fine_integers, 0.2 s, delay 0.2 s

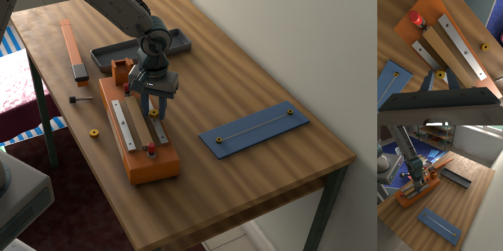R 451 -225 87, 0 0 -100, -27 96 0, 31. Base. Camera -327 -757 909, 64 36 -68, 52 -86 4
45123,-22467,8731,-4234,31096,-45,3142,0,0,0

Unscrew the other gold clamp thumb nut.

45101,-22443,8761,-1510,31343,-30,42,-3,-2,3
